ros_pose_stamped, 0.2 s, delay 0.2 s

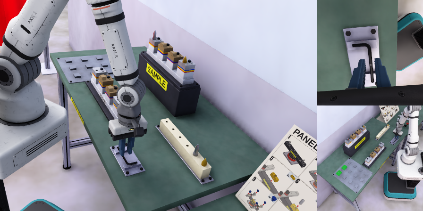R 156 -355 51, 0 1 -100, -84 54 1, 16. Base. Camera -458 -724 691, 77 35 -53, 48 -87 13
pose: {position: {x: 0.1564, y: -0.3552, z: 0.0509}, orientation: {x: -0.478, y: 0.878, z: 0.004, w: 0.002}}
gripper: {position: 0.0157}
base: {forward: 0.0000, left: 0.0000, turn_left: 0.000}

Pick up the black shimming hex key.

pose: {position: {x: 0.1559, y: -0.3558, z: 0.0488}, orientation: {x: -0.476, y: 0.879, z: 0.003, w: 0.000}}
base: {forward: -0.0001, left: 0.0000, turn_left: -0.001}
